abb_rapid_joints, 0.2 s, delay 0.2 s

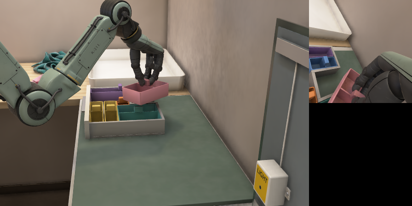R joints -30 24 111 2 -97 -7, 584 313 159, 5 -3 -100, 80 60 2, 8, tips 19 39 148, 31 66 150, 8 66 150, -13 51 68. Torso joints 634. Base. Camera 437 -825 528, 14 92 -37, 99 -15 1
MoveAbsJ [-29.6,24.0,111.3,1.9,-97.3,-7.3], vmax, fine, tool0;
g_MoveTo 8.4;
Set_thumb [19.2,38.8,148.3];
Set_index [30.7,66.1,150.1];
Set_middle [7.6,66.5,149.6];
Set_ring [-13.3,50.9,67.6];
Set_torso [633.6];
Set_base [0.0,0.0,0.0];

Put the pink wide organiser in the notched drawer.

MoveAbsJ [-43.5,23.4,112.4,-17.3,-100.7,12.9], vmax, fine, tool0;
g_MoveTo 0.0;
Set_thumb [21.4,59.6,141.5];
Set_index [28.4,55.5,145.9];
Set_middle [7.0,55.8,144.5];
Set_ring [-13.3,50.9,67.5];
Set_base [0.1,0.0,0.0];
